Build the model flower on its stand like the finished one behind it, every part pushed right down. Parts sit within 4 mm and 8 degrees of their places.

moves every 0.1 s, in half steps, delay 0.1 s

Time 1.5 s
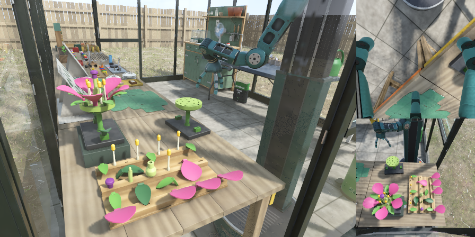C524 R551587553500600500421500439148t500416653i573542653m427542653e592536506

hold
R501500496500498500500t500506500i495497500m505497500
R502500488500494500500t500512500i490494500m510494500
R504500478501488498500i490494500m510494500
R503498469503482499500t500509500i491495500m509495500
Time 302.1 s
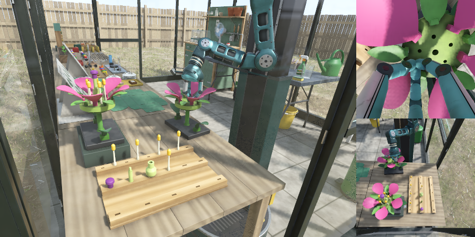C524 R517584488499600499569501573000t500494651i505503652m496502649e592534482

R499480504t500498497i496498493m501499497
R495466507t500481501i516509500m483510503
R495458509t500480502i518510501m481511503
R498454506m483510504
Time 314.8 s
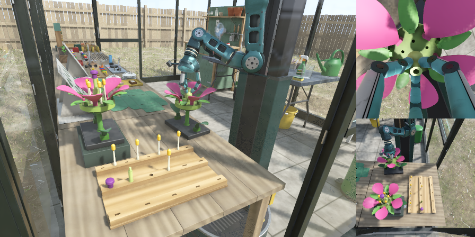C524 R514575498504600505564493576014t500486652i513507652m485509652e580537484

R500512500t499513494i479494489m522488486
R500514500t499515492i477492486m525487483
Rt499516491i474491484m526486482
Rt499517490i473490483m527485481
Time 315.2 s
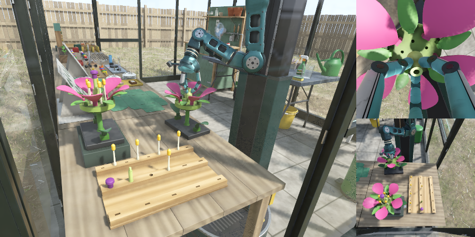C524 R514576498504600505564494576014t500487651i513507652m485509652e581537484

Rt499517491i473490483m528485481
Rt500518489i475486482m526485483
R498510499
R498502499
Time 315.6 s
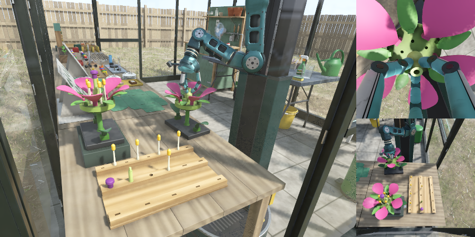C524 R514576499504600505564493576014t500487651i513507652m485509652e580537484

R498498499
R499498502
Rt500513494i482489489m520489489
Rt500512494i482490489m519489489
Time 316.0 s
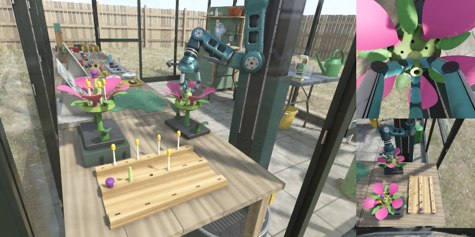C524 R514576499504600505564493576013t500487651i513507652m485509652e580537484

hold
hold
R500500500
hold
